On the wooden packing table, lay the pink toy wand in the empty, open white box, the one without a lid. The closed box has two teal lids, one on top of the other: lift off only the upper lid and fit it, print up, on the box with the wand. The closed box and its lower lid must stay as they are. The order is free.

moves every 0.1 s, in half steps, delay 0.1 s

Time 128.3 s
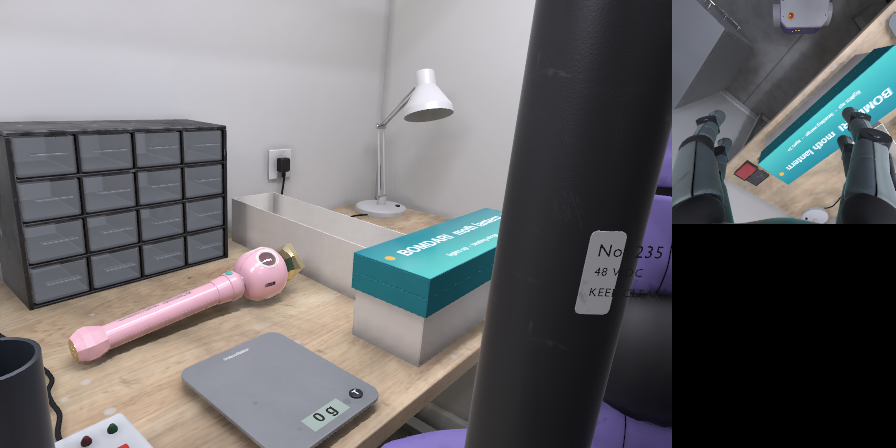C516 R596521428500600500400500495126t518426647i518574647m482574647r482426647e570453349

hold
R484504500500502500500t500506500i500494500m500494500r500506500
R460510499503506500500t500512500i500489500m500489500r500511500
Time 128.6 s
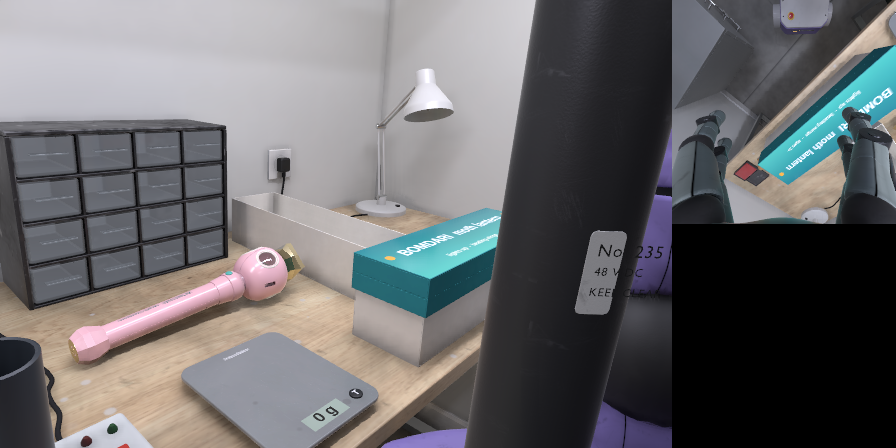C516 R595521427500600500400500496126t518426647i518573647m482573647r482427647e570453349

R431518497506510501500t500511500i500489500m500489500r500511500
R409524496507514499500t500509499i500490499m500490499r500511499
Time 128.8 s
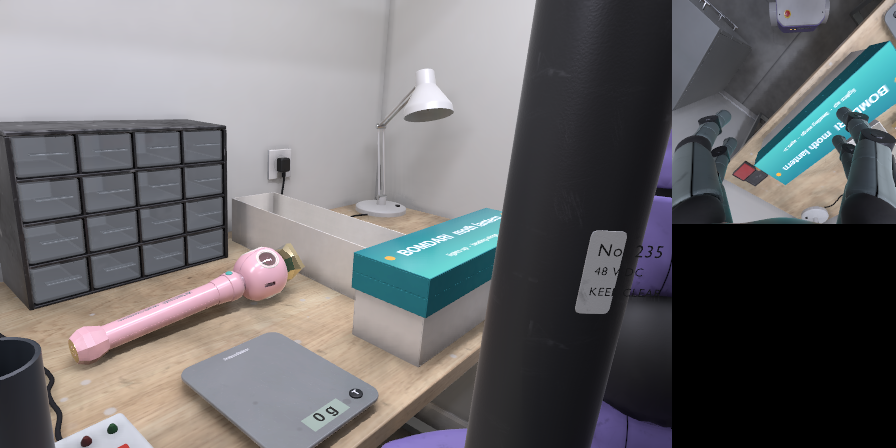C516 R592522428500600501400500497119t518433647i518567647m482567647r482433647e569452347

R399528497507516499500t500506500i500489500m500489500r500511500
R397530496506516501500t500505500i500489500m500489500r500511500
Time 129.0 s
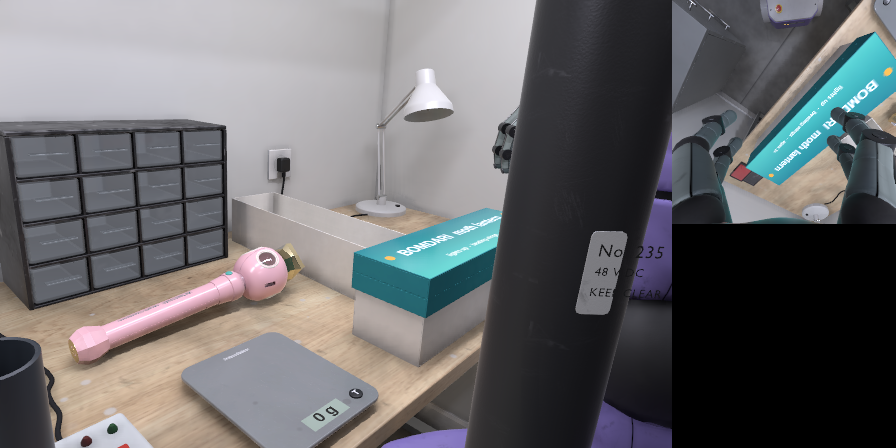C516 R582525427500600503400500503105t518439647i518561647m482561647r482439647e566452344

R397528496506514501500t500505500i500488500m500488500r500512500
R397528496507514499500t500507500i500490500m500490500r500510500
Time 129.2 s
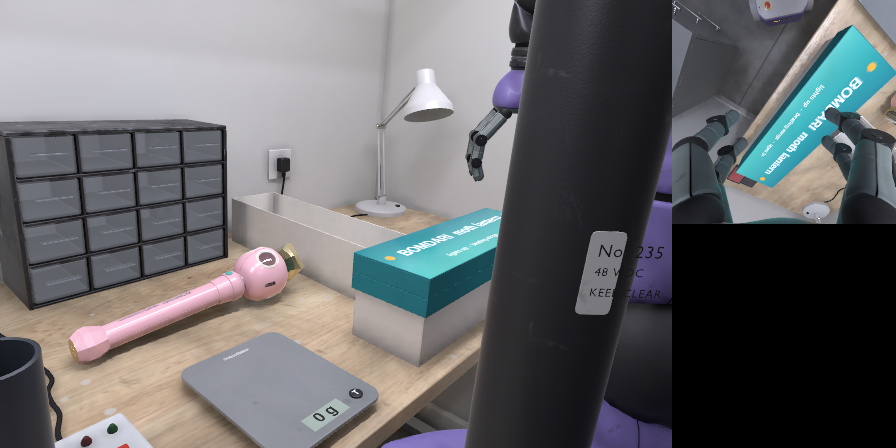C516 R568529427501600506401500510093t518443647i518552647m482552647r482448647e564451342

R397528496507516499500t500508500i500496500m500496500r500504500
R397528496507516499500t500508500i500497500m500497500r500503500
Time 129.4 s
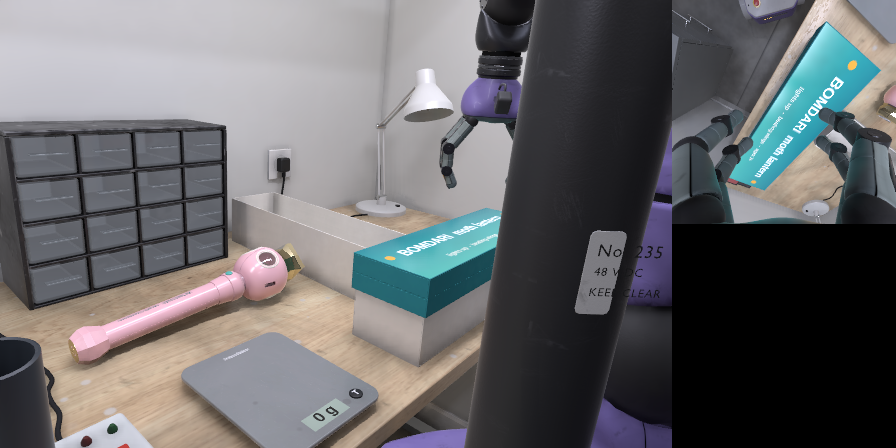C516 R556532426502600509401501516082t518448647i518546647m482546647r482454647e562451340

R398530498507516499500t500500501i500493500m500493500r500507500
R397528496507516499500t500513499i500474496m500474496r500526496
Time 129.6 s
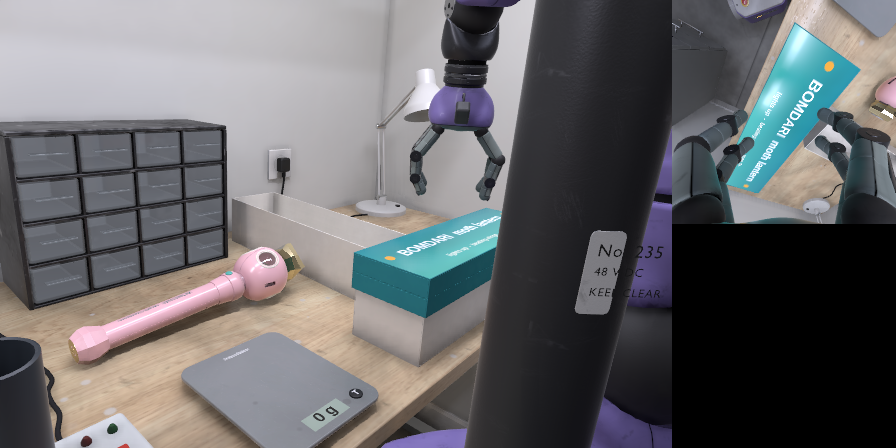C516 R545535426503599511402501522076t518453647i518545647m482545647r482455647e561451341

R397528496507514499500t500502500i500500499m500500499r500499500
R397530496507514499500t500503499i500501500m500501500r500499500
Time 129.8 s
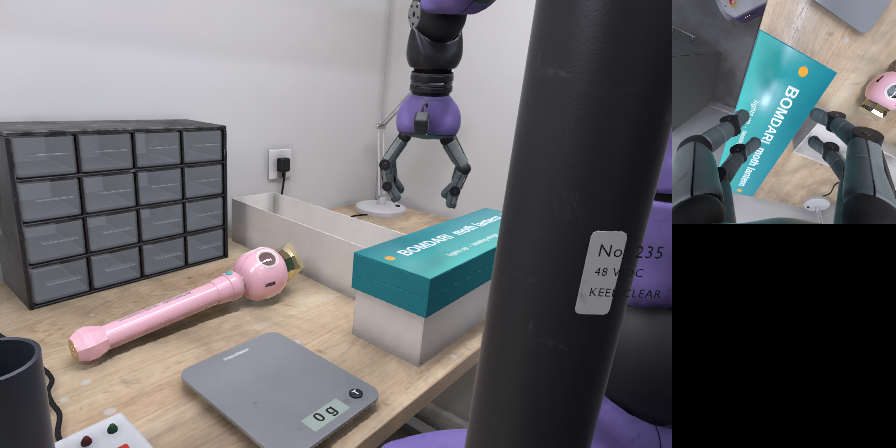C516 R536538426504599513404501527067t518454647i518537646m482537646r482463646e559451343

R397528496507516499500t500497500i500513501m500513501r500487501
R397528496507516499500i500507501m500507501r500493500
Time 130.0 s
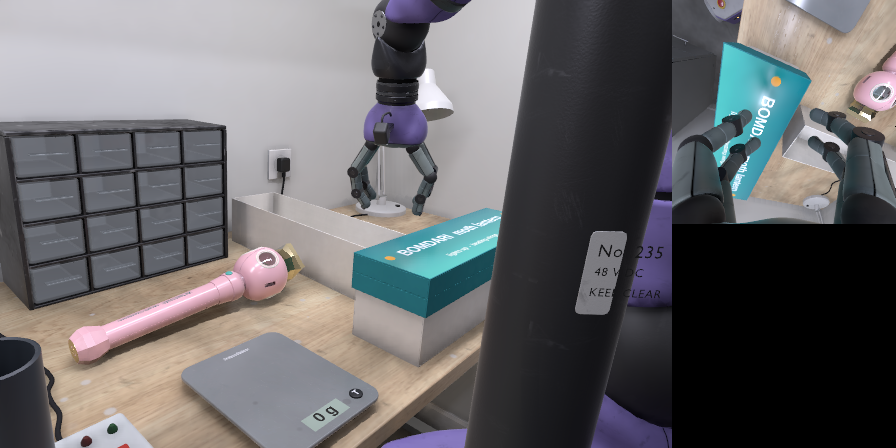C516 R525541426506599515405501532064t518457647i518537646m482537646r482463646e557452346

R397530496507516499500
R395530498506516498500
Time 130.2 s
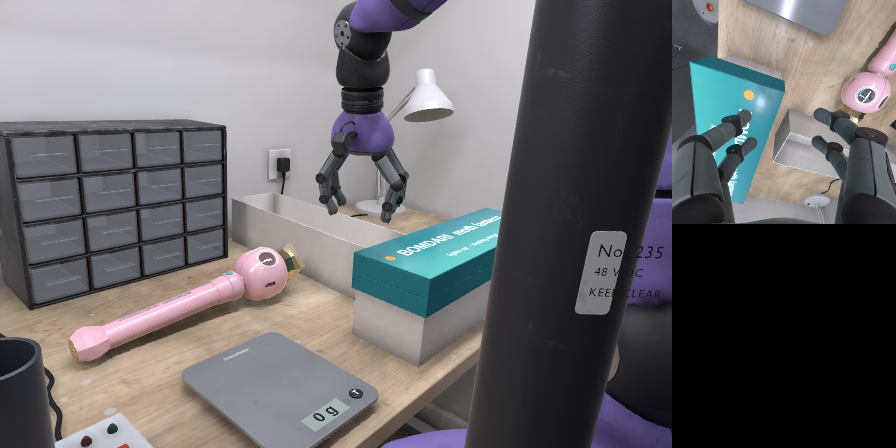C516 R511545425508598518408500539070t518456647i518542647m482542647r482458647e553453350

R398528498506516498500
R398528498507514497500
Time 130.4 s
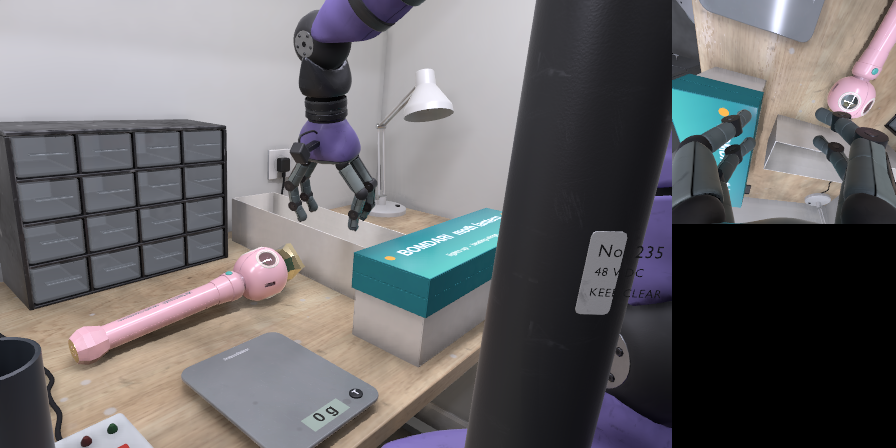C516 R502547425510598519410501543071t518456647i518543647m482543647r482457646e548456356

R397530496507514497500
R397530496506516498500
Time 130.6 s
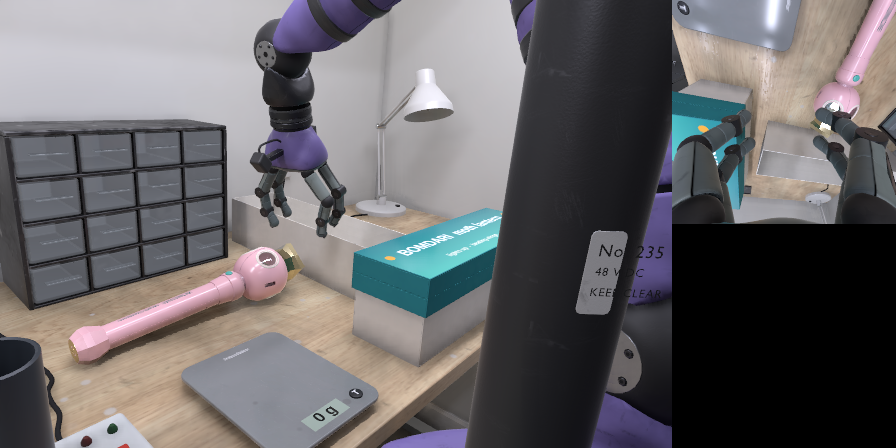C516 R488551425513597521413501549071t518456647i518543647m482543647r482456646e541459361

R397530496506516498500
R397530496506516498500
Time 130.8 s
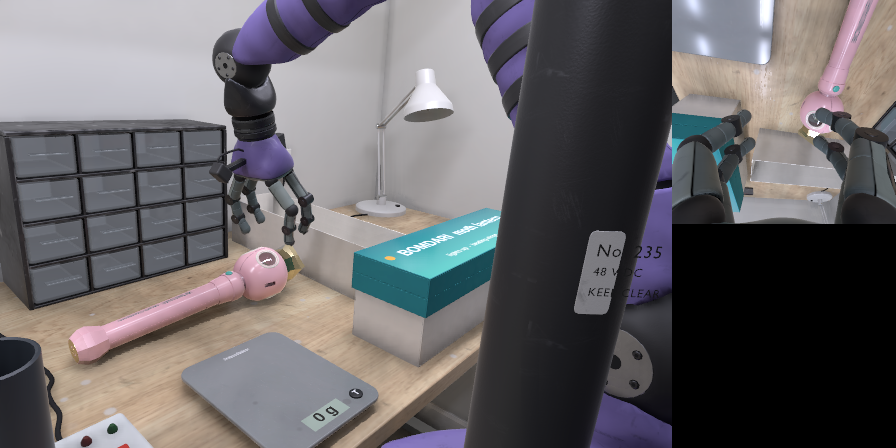C516 R476555424515596522416501555071t518456647i518543647m482543647r482456646e533464366

R398532498507514497500
R402532497507514497500
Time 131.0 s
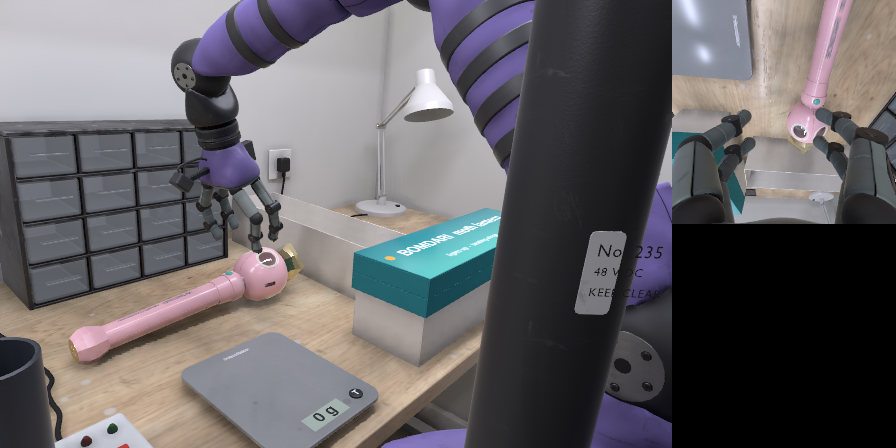C516 R465558424518596523420501560071t518456647i518543647m482543647r482456646e524470369

R415534497506512498500
R431534497503510497500
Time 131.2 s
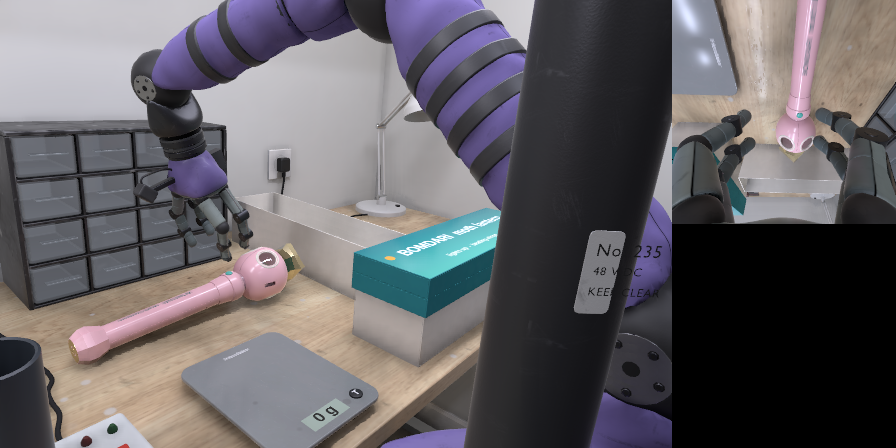C516 R455562424521595524423500564071t518456647i518543647m482543647r482456646e514477371

R452530498503506497500
R475526497503504500500
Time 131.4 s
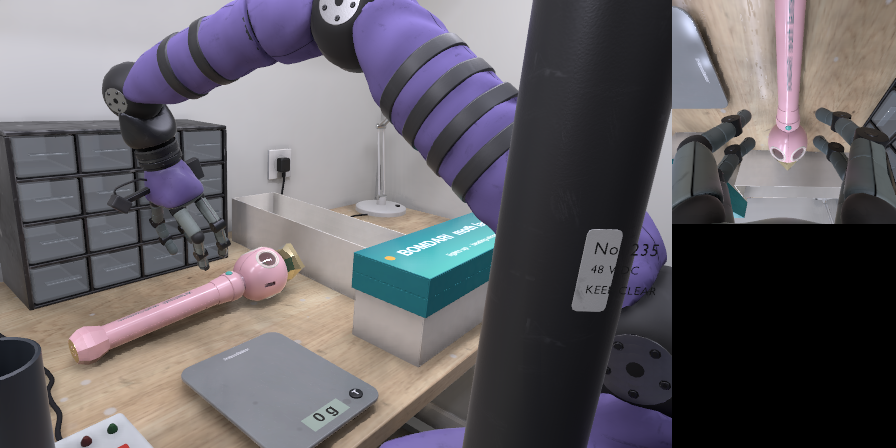C516 R448566424523594524425501567071t518456647i518543647m482543647r482456646e507484372

R490516498
R495506497
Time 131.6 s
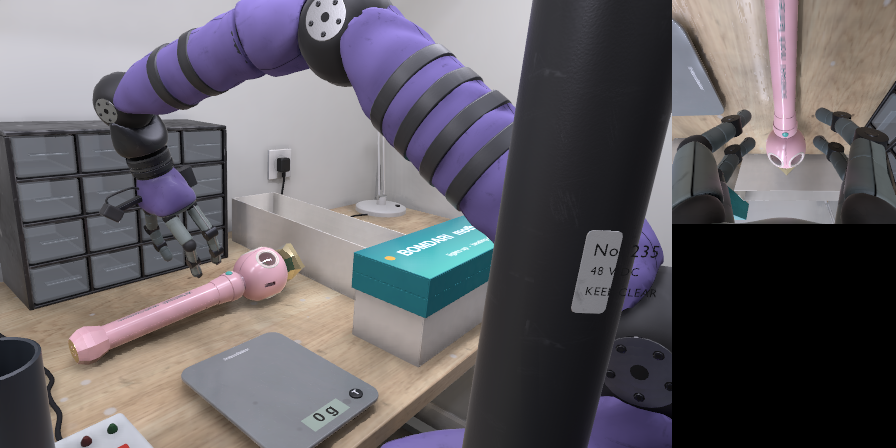C516 R446568424523594525427500568071t518456647i518543647m482543647r482456646e504488372

R496500498
R497498497
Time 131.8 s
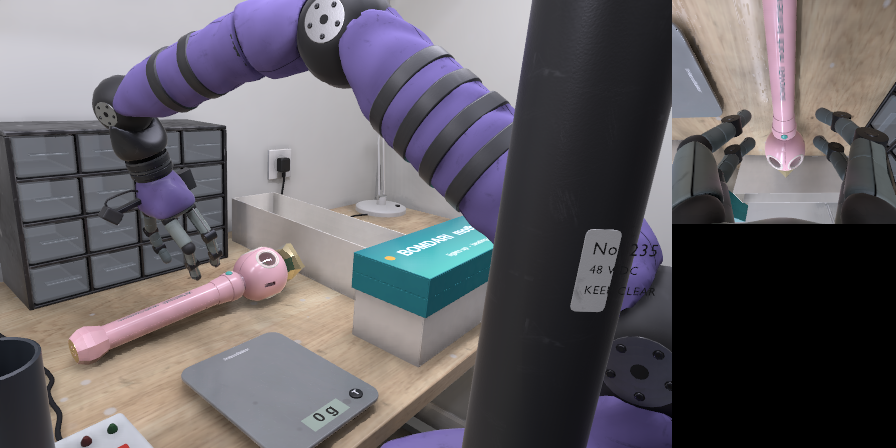C516 R446569424523594525426500568071t518456647i518543647m482543647r482456646e503488373

Rt500501500r500501500
R501516502t500505500i500495500m500495500r500505500
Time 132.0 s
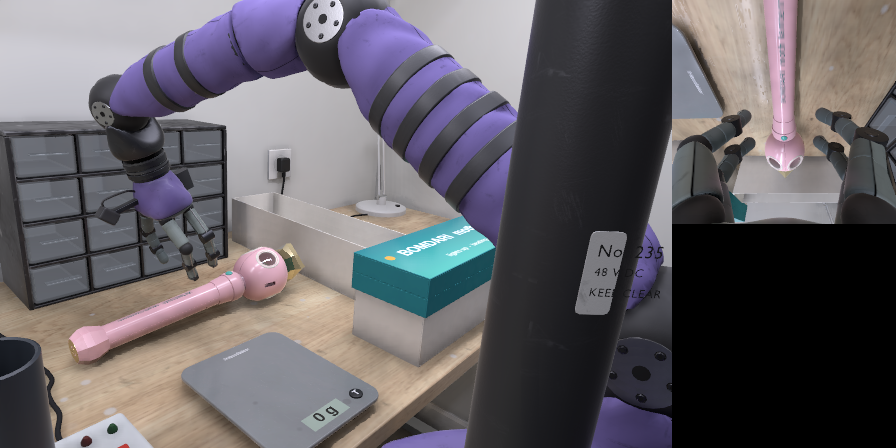C516 R445569423523594525426500567071t518456647i518543647m482543647r482456646e503488372

R503540507
R503560507t500505500r500505500
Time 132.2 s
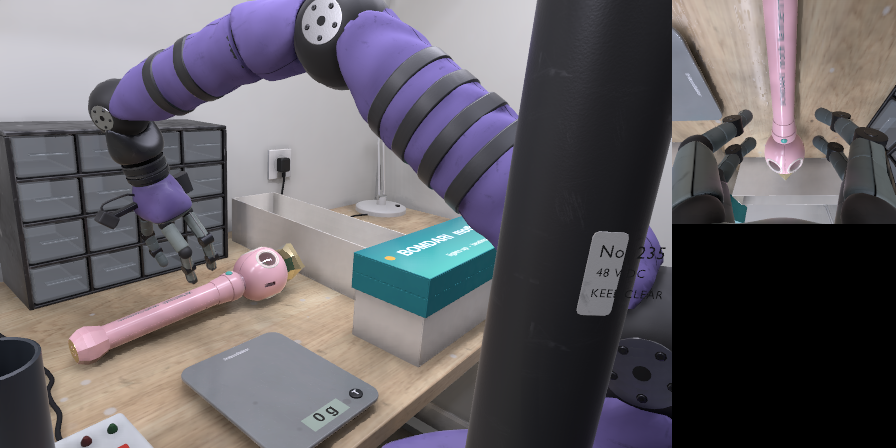C516 R445570423523594525426500567069t518458647i518543647m482543647r482457646e503489372

R503570503t500505500i500495500m500495500r500505500
R501562502t500505500i500495500m500495500r500505500
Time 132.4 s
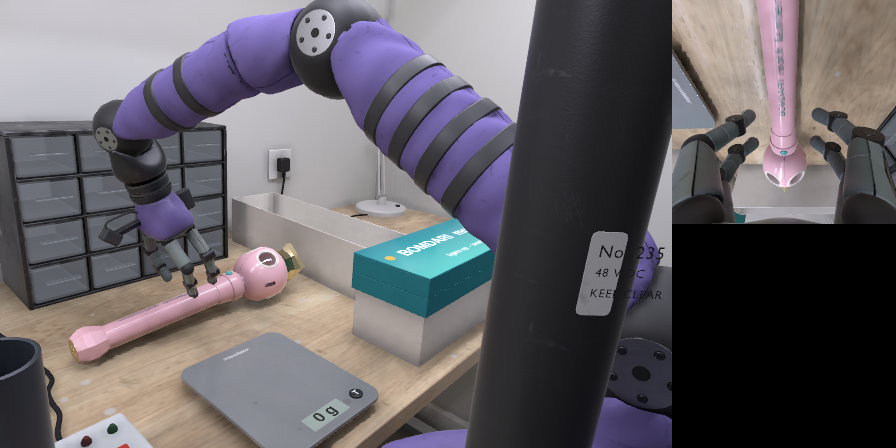C516 R445579424523594525426500568061t518462647i518539647m482539647r482461646e501491373

R500548500t500505500i500495500m500495500r500505500
R500528500t500505500i500495500m500495500r500505500
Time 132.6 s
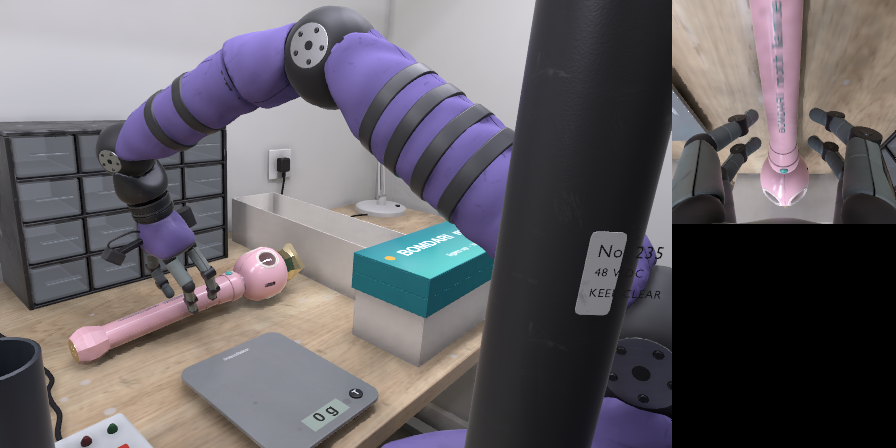C516 R445585424523594525426500568055t518465647i518536647m482536647r482464647e500494374

Rt500505500i500495500m500495500r500505500
R500500497t500505500i500494500m500494500r500505500
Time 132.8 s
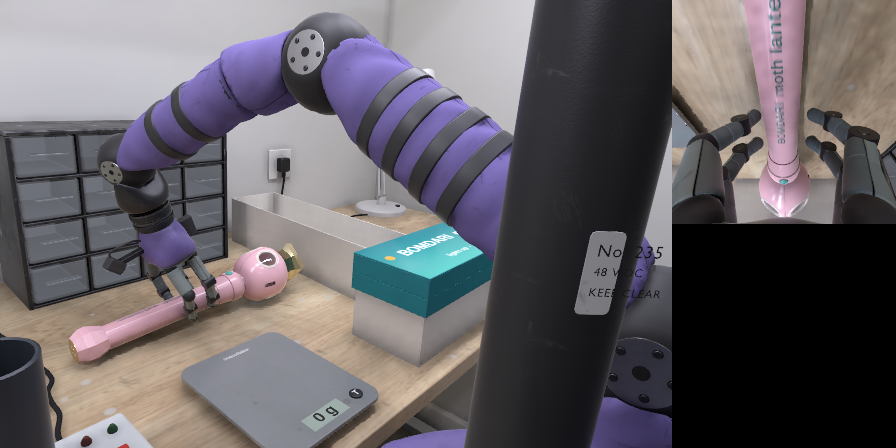C516 R445588424523594525426500568049t518468647i518533647m482533647r482467647e499495375

Rt500505500i500494500m500494500r500505500
Rt500505500i500494500m500494500r500505500
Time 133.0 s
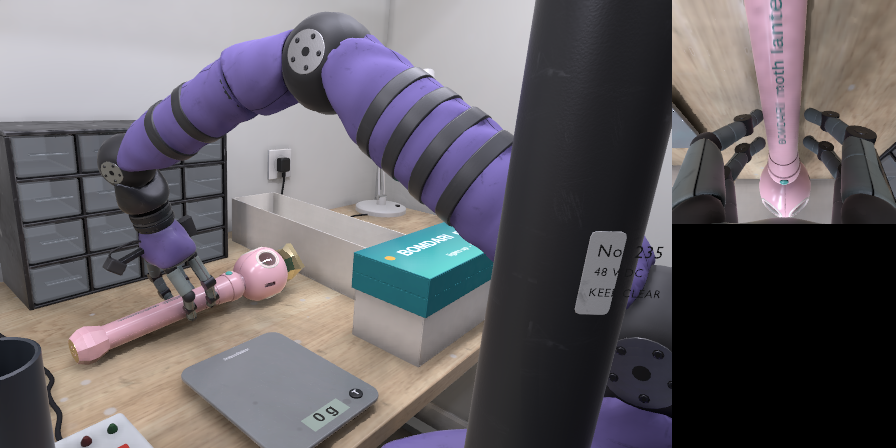C516 R446588424523594525426500567043t518471647i518530647m482530647r482470647e499495375

Rt500505500i500494500m500494500r500505500
Rt500505500i500494500m500494500r500505500
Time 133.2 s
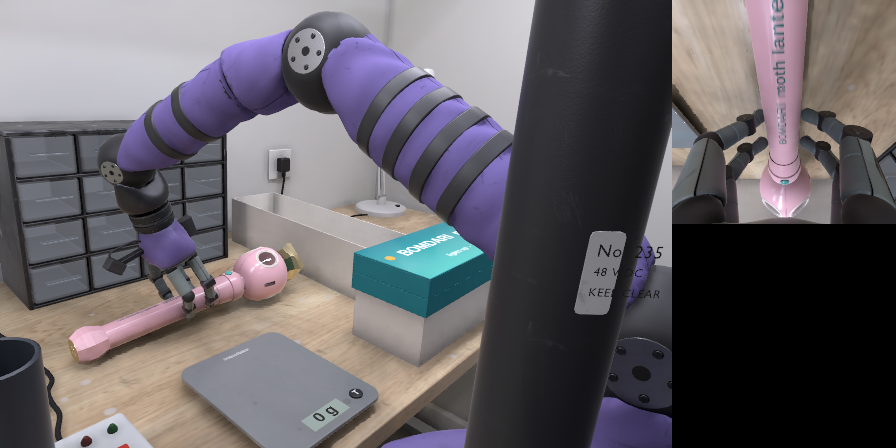C516 R445588424523594525426500567036t518474647i518526647m482526647r482473647e499495375

Rt500503500i500494500m500499500r500505500
Rt500502499i500497499m500497499r500502499
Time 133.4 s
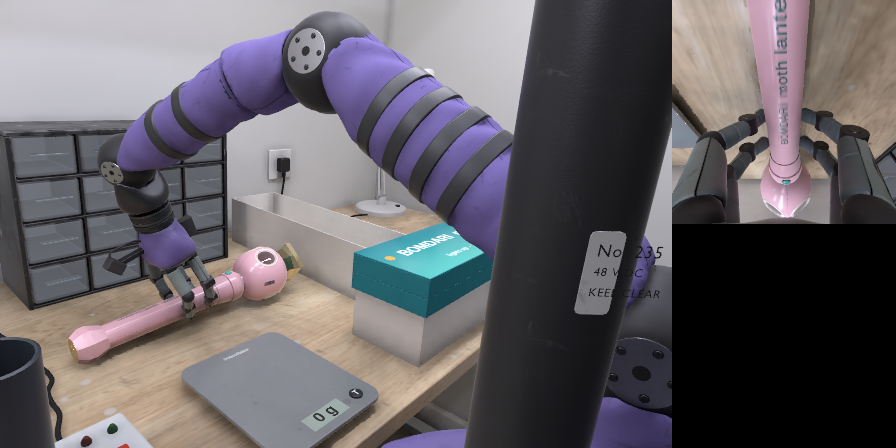C516 R445588424523594525426500567033t518475647i518524647m482525647r482475647e500495375

Rt500516494i500477491m500477491r500521492
R500500500t500529487i500460479m500459479r500538481
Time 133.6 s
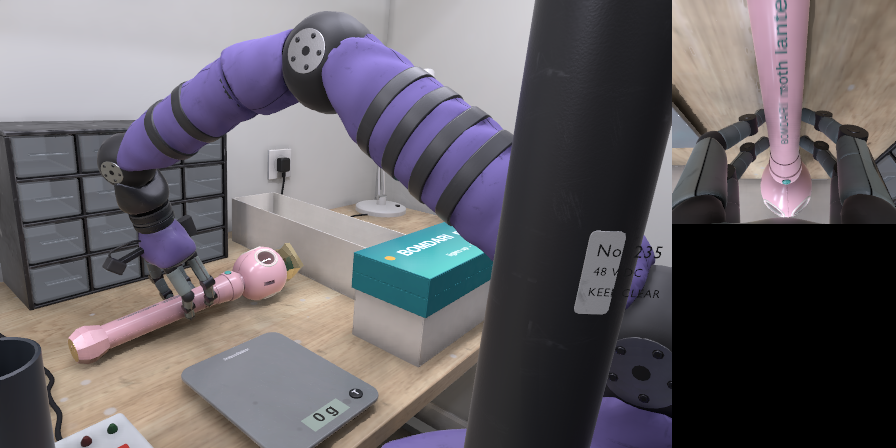C516 R445588424523594525426500567033t518475647i518524648m482525647r482475647e499495375

Rt500536481i500452470m500451470r500547472
Rm500453471
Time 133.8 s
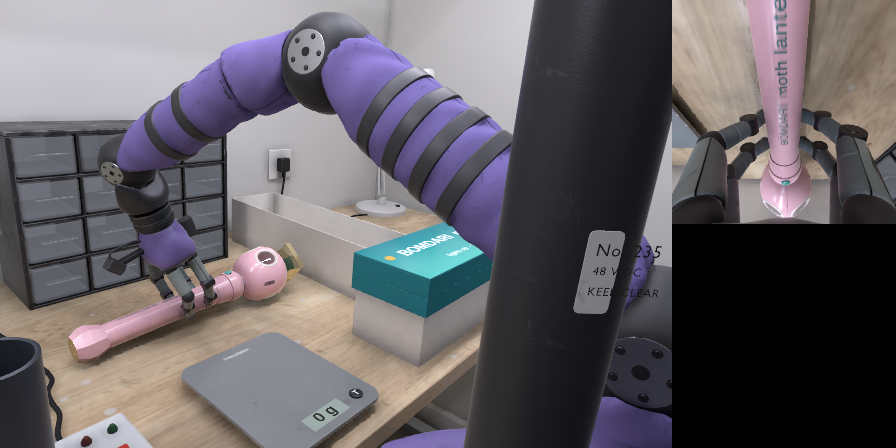C516 R445588424523594525426500567029t518477646i518522646m482523646r482476646e499495375

Ri500454471
hold
hold
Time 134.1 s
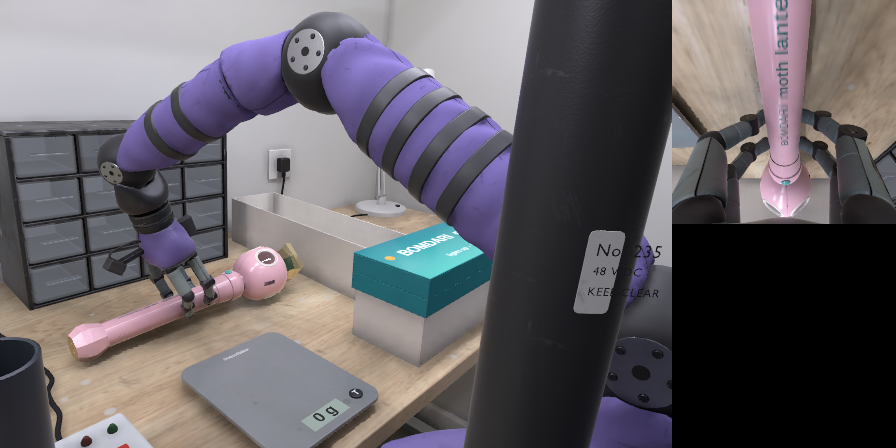C516 R445588424523594526426500567028t519478646i518522646m482523646r482477645e499495375

hold
R500498497
hold
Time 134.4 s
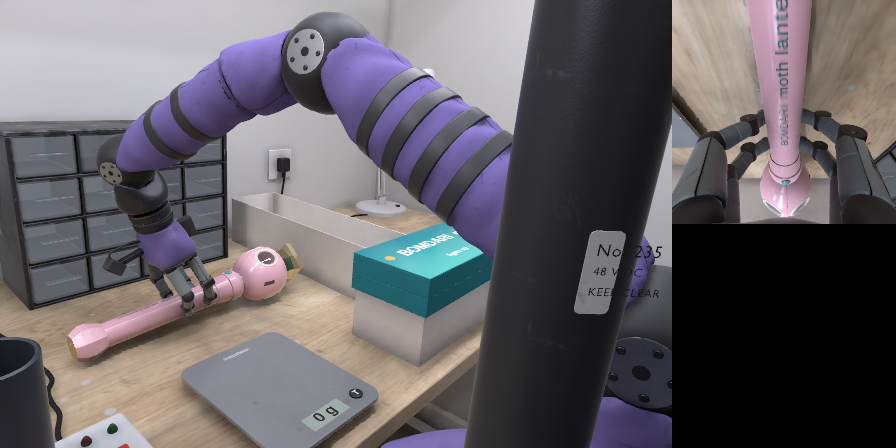C516 R445588424523594526426500567028t519478646i518522646m482523646r482477645e499495375

R499500498
R499500498
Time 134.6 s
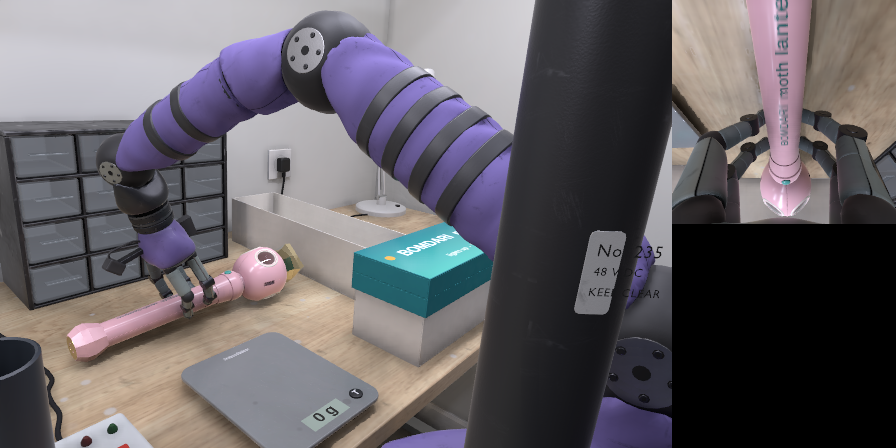C516 R445587424523594526426500567028t519478646i518522646m482523646r482477645e499495375

hold
R500492500
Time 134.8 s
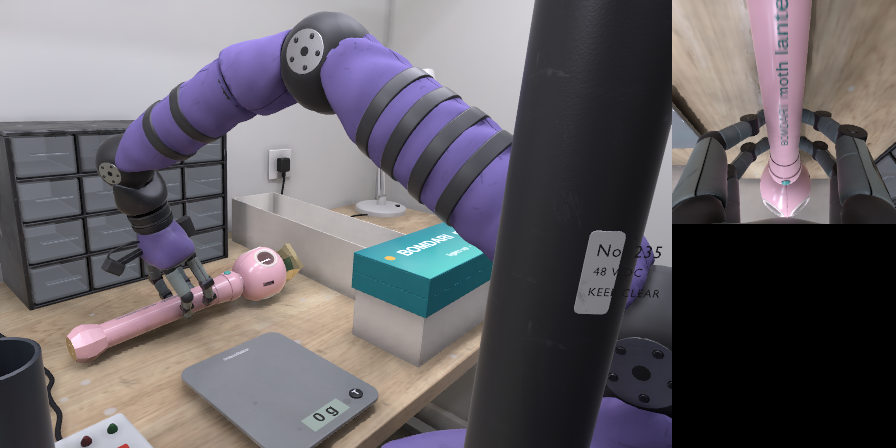C516 R445588424523594526426500567028t519478646i518522646m482523646r482477645e499495375

R500472500
R500446500
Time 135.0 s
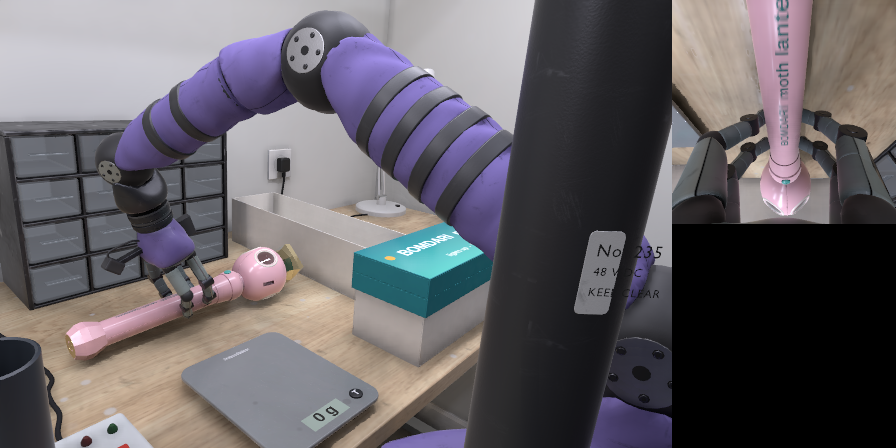C516 R445587424523594526426500567028t519478646i518522646m482523646r482477646e499495375

R501420502
R504404505500498500500
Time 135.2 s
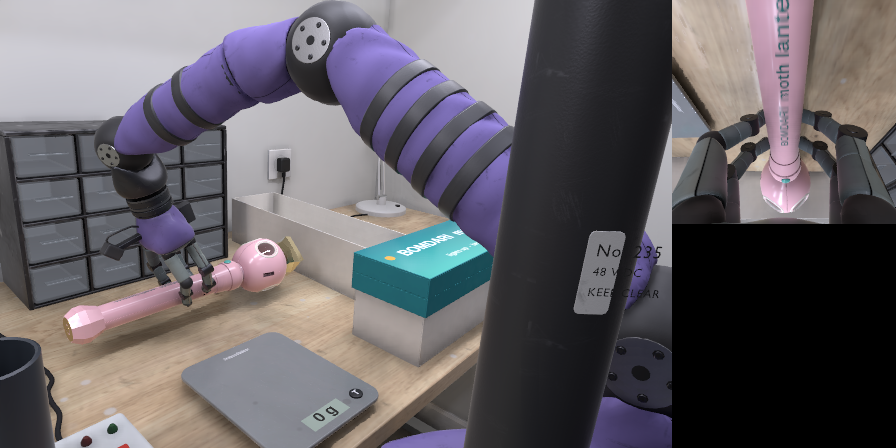C516 R445580424523594525426500567028t519478646i518522646m482523646r482477646e501492374

R510400512502492499500
R519404523502486499500
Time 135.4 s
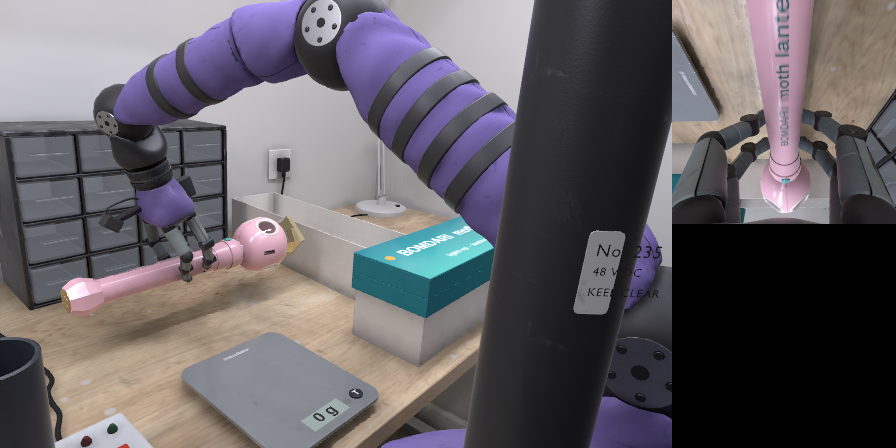C516 R445572424522594525426500567028t519478646i518522646m482523646r482477646e503489373

R532424539500476497500
R539446551502468499500
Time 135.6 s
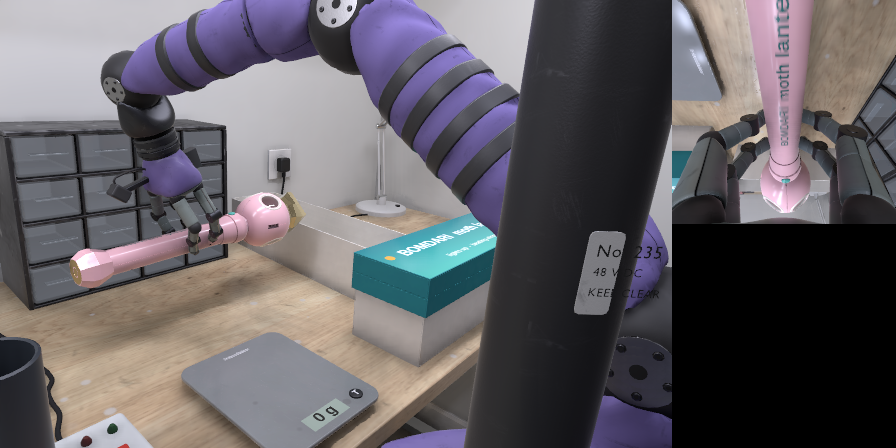C516 R448559428520594527421500561028t519478646i518522646m482523646r482477646e506485372

R543470556502466499500e549474519
R543488556502466499500
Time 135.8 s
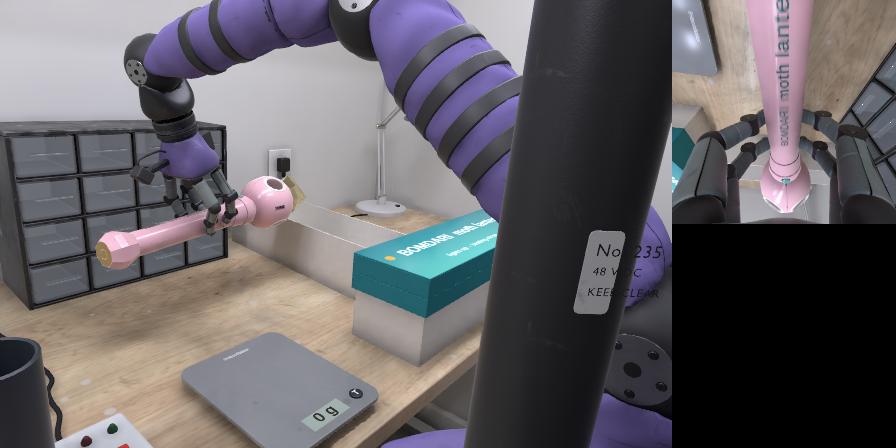C516 R453554434517594530413500550028t519478646i518522646m482523646r482477646e511481373

R544498557502466499500
R543496556502466499500
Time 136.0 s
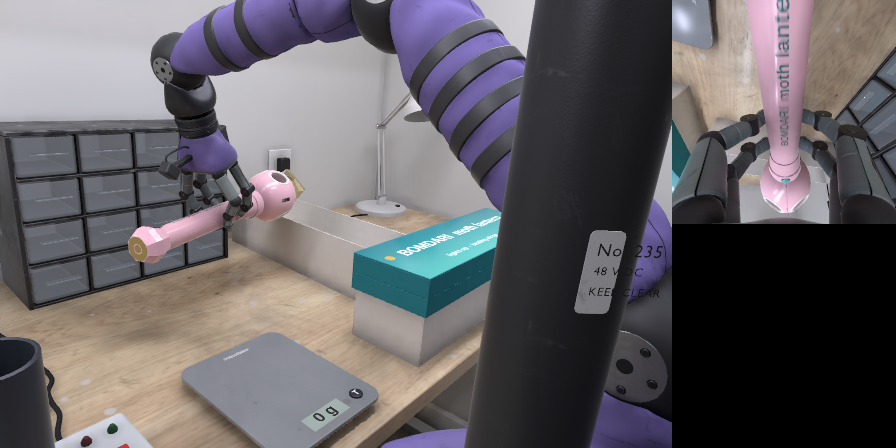C516 R456554439514594532409500541028t519478646i518522646m482523646r482477646e516479376

R543496556503464500500
R543498556503464500500
